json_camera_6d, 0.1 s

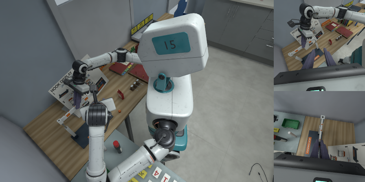R -366 92 896, -26 85 46, -80 -45 39, 7. L -184 57 717, -22 -9 97, 93 -32 19, 38. Base. Camera 1012, -5 -61 -79
{"right": {"position": [-0.366, 0.092, 0.896], "rotation": [-0.542, 0.267, -0.797, -0.800, -0.453, 0.393], "gripper": 0.007}, "left": {"position": [-0.184, 0.057, 0.717], "rotation": [-0.292, -0.944, -0.153, 0.930, -0.317, 0.186], "gripper": 0.038}, "base": [0.000, 0.000, 0.000]}

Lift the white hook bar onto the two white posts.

{"right": {"position": [-0.365, 0.093, 0.897], "rotation": [-0.542, 0.266, -0.797, -0.800, -0.454, 0.392], "gripper": 0.000}, "left": {"position": [-0.183, 0.056, 0.717], "rotation": [-0.291, -0.944, -0.153, 0.930, -0.317, 0.186], "gripper": 0.038}, "base": [0.000, 0.000, 0.000]}
